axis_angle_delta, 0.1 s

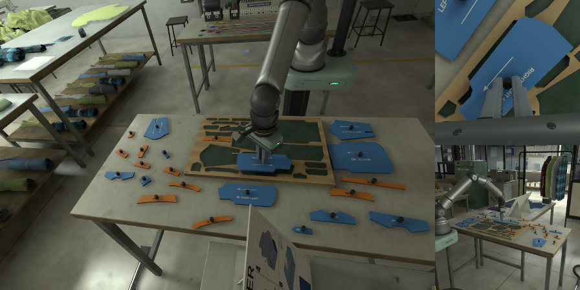R 617 -185 60, -1 0 -100, -69 -72 0, 11. Base. Camera 1103 -180 616, -68 -21 -71, -18 98 -12

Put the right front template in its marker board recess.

position: 0.4 0.6 -1.2; rotation: 0.25 -0.18 -0.95 1.6; gripper: 0.0
base: 0.0 0.0 0.0
